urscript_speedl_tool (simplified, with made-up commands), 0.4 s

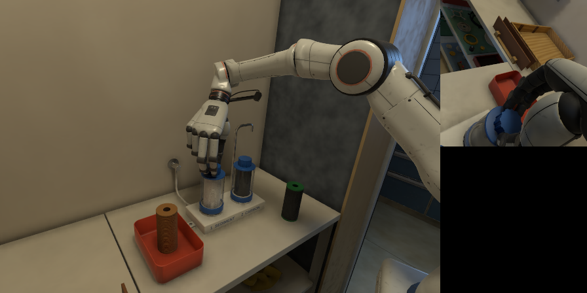R -1 330 677, 1 100 -1, -34 0 -94, 37, tips 21 36 178, 34 94 179, 9 94 179, -14 57 94, -31 56 85. Base. Camera 1326, 2 37 93, 100 -6 0

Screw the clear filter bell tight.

speedl(in_tool([0.000, 0.000, 0.000, 0.00, 0.00, 0.04]), a=5)
rq_move(216)
set_thumb([0.005, 0.049, -0.017])
set_index([-0.005, -0.019, -0.007])
set_middle([-0.002, -0.017, -0.013])
set_ring([0.000, 0.000, -0.013])
set_little([0.002, 0.003, -0.013])
set_base([0.000, 0.000, 0.000])
